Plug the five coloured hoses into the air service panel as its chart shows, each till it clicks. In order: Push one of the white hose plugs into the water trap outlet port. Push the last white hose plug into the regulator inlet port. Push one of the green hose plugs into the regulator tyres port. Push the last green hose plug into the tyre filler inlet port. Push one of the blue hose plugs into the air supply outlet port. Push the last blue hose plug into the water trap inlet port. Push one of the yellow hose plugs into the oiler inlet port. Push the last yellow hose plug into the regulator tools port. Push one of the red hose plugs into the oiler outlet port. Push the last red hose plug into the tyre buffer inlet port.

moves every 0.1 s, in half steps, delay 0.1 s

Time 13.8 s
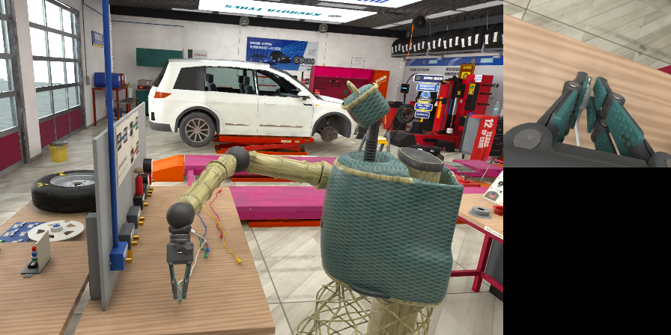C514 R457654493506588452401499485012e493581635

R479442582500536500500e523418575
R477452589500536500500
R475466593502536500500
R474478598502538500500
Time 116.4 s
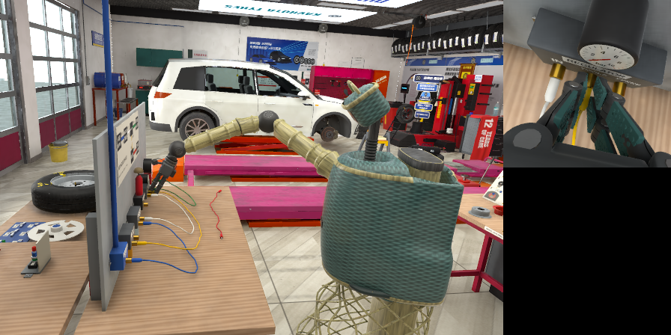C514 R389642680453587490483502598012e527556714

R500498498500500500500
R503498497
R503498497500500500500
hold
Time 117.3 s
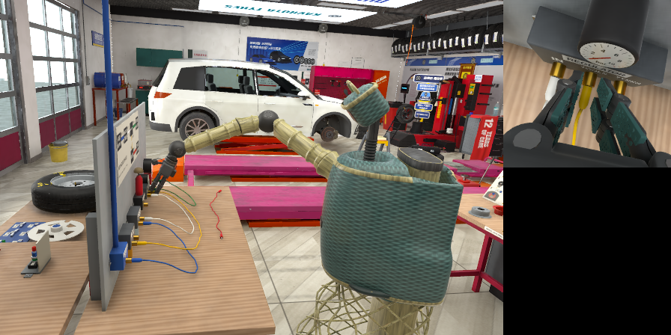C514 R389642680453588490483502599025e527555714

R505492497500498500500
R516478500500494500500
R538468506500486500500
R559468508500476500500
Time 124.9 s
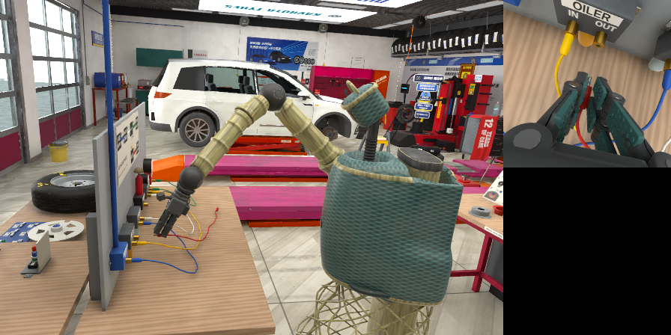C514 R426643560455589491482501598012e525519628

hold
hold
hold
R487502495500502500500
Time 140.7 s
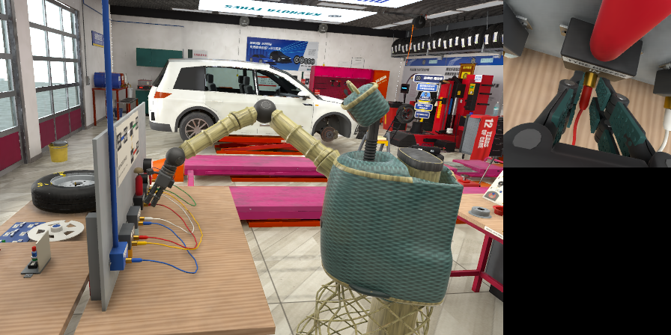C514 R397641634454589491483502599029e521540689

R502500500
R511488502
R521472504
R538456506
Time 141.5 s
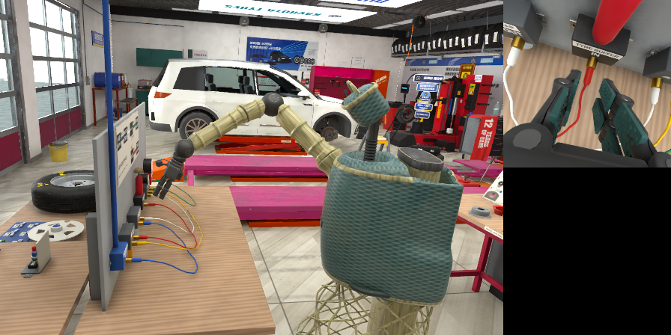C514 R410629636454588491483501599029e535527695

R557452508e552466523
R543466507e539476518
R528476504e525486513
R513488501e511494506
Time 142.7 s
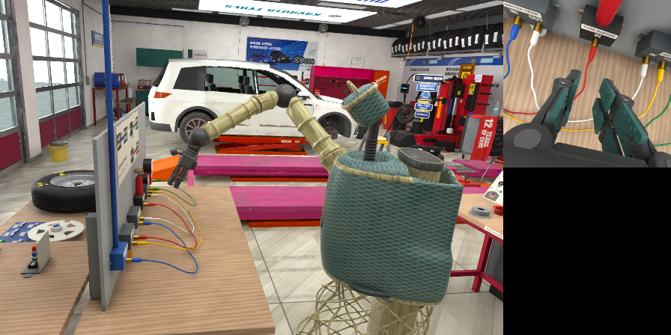C514 R422619638455589491483501599029e544521699

hold
hold
hold
hold
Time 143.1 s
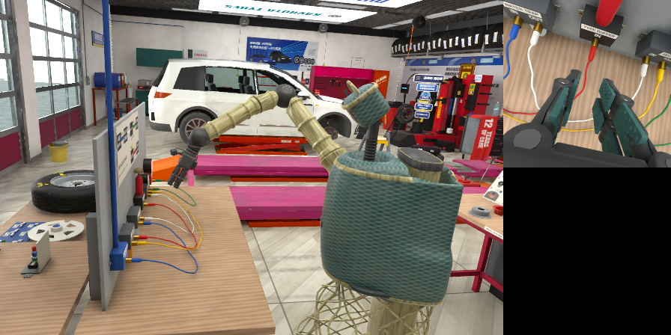C514 R422619638455589491483501599029e544521699

done
